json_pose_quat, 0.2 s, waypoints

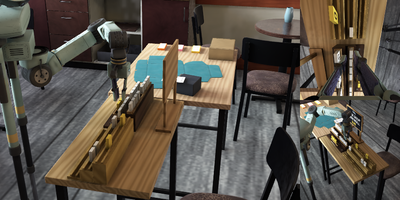R 580 -223 158, 0 1 -100, -91 41 1, 19. Base. Camera 438 -1716 852, 16 89 -43, 98 -18 0
{"arm": {"position": [0.580, -0.223, 0.158], "rotation": [0.000, 0.545, -0.838, -0.003], "gripper": 0.019}, "base": [0.000, 0.000, 0.000]}

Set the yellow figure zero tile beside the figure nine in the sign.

{"arm": {"position": [0.578, -0.275, 0.172], "rotation": [0.000, 0.550, -0.835, 0.001]}}
